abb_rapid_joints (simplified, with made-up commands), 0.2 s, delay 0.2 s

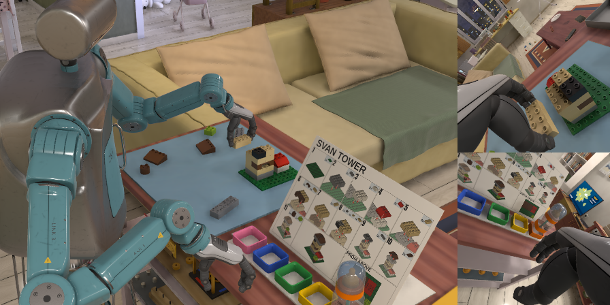R joints -2 60 -1 138 37 -78 42, 385 -321 947, 0 0 -100, 100 0 0, 57, tips 15 10 124, 21 83 125, 4 83 125. L joints 22 34 -10 114 11 -96 47, 488 364 921, -1 0 -100, -84 -55 1, 58, tips 15 -9 124, 21 -81 125, 4 -82 125. Torso joints 338. Base. Camera 308 -1316 1852, 7 86 -50, 100 -8 1
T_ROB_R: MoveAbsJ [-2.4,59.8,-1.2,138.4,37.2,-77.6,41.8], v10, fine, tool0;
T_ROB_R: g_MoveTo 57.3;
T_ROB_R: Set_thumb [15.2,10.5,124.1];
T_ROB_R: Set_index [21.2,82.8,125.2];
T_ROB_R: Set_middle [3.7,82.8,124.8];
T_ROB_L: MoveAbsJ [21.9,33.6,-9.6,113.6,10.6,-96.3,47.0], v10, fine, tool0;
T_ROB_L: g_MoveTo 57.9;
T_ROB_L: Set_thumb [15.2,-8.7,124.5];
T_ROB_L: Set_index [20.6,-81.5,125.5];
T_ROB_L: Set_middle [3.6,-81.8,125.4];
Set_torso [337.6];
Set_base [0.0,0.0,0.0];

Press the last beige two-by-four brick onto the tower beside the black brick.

T_ROB_R: MoveAbsJ [-2.5,59.8,-1.1,138.4,37.3,-77.6,41.8], v10, fine, tool0;
T_ROB_R: g_MoveTo 57.4;
T_ROB_R: Set_thumb [15.4,10.0,124.1];
T_ROB_R: Set_index [21.1,82.9,125.2];
T_ROB_R: Set_middle [3.7,83.0,124.8];
T_ROB_L: MoveAbsJ [30.7,30.6,-13.9,104.5,11.0,-93.5,42.9], v200, fine, tool0;
T_ROB_L: g_MoveTo 42.8;
T_ROB_L: Set_thumb [16.2,-34.7,120.5];
T_ROB_L: Set_index [20.3,-66.5,123.5];
T_ROB_L: Set_middle [3.9,-71.9,123.5];
Set_base [-0.1,0.1,0.0];
